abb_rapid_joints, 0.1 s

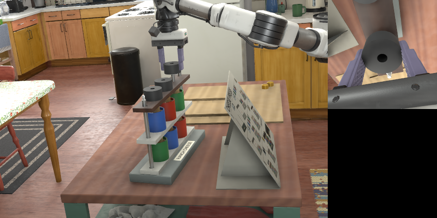R joints -57 108 77 87 72 103 65, 763 102 1148, 0 0 -100, 99 -14 0, 52. Torso joints 679. Base. Camera 457 1574 1501, 22 -92 -31, -98 -20 -10
MoveAbsJ [-57.2,108.3,77.5,86.7,72.0,102.8,64.7], vmax, fine, tool0;
g_MoveTo 52.0;
Set_torso [679.5];
Set_base [0.0,0.0,0.0];

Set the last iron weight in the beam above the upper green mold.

MoveAbsJ [-57.3,108.0,77.6,87.0,72.2,102.5,64.6], vmax, fine, tool0;
g_MoveTo 50.8;
Set_base [0.0,-0.1,0.0];
